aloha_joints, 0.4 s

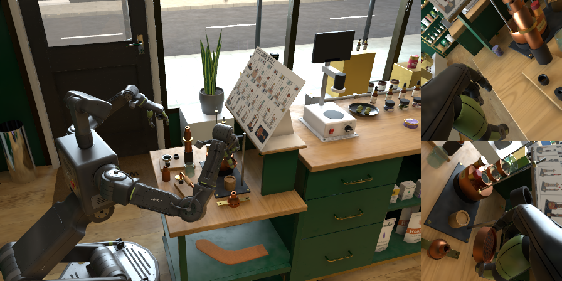R joints 75 55 -25 90 85 -102 -36, 497 -355 233, 25 -16 -95, 53 85 0, 35, tips 15 12 125, 15 79 125, 6 45 63, -10 43 56, -22 42 51. L joints 67 59 -36 116 81 -80 15, 469 215 173, 14 -10 -99, -80 57 -17, 41, tips 15 -9 124, 15 -85 125, 7 -44 74, -10 -40 66, -22 -40 59. Torso joints 191. Base. Camera -306 -1351 1074, 50 71 -50, 81 -58 -1
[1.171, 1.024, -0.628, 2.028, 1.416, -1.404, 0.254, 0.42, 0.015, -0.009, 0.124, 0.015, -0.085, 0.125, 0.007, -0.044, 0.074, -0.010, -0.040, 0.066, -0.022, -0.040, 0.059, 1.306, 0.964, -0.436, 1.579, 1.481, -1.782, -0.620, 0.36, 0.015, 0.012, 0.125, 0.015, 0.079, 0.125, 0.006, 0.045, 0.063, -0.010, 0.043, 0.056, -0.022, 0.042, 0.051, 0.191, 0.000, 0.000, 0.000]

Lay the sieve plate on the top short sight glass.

[1.170, 1.025, -0.627, 2.028, 1.416, -1.403, 0.254, 0.43, 0.015, -0.008, 0.124, 0.015, -0.086, 0.125, 0.007, -0.044, 0.074, -0.010, -0.040, 0.065, -0.022, -0.040, 0.059, 1.459, 0.858, -0.584, 1.755, 1.466, -1.746, -0.415, 0.20, 0.016, 0.034, 0.121, 0.017, 0.059, 0.121, 0.006, 0.045, 0.063, -0.010, 0.043, 0.056, -0.021, 0.041, 0.051, 0.191, 0.000, 0.000, 0.000]
